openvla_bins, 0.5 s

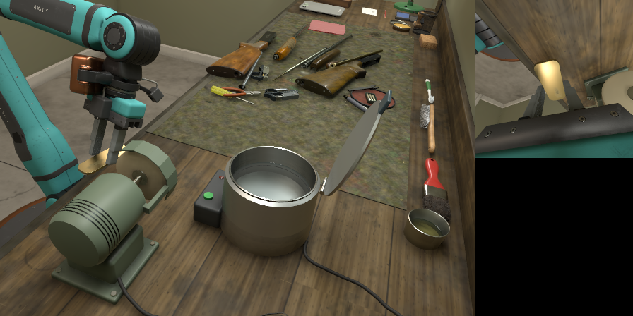R -262 -9 766, -31 92 25, 83 39 -41, 37. Camera 540, 9 -81 -58

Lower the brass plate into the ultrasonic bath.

187 87 116 134 74 88 63
